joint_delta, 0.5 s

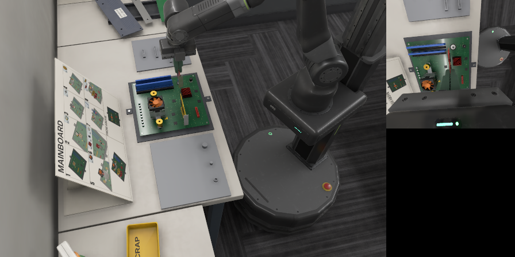R joints 31 32 85 0 62 84, 441 -306 985, 0 0 -100, -90 43 0, 0. Torso joints 449. Base. Camera 948 420 1882, -36 -45 -82, -79 61 1

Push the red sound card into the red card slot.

R382461604503437617500 B500500500
